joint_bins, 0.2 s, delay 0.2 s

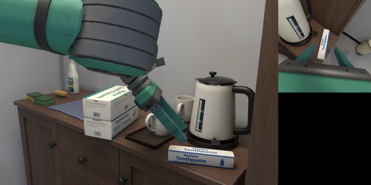R joints -22 83 -105 116 -142 96 111, 339 557 897, 59 33 -74, 51 -86 2, 82. Camera 686 -43 1187, -63 74 -25, 76 65 0

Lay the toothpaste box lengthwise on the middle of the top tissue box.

128 127 126 126 126 127 129 163
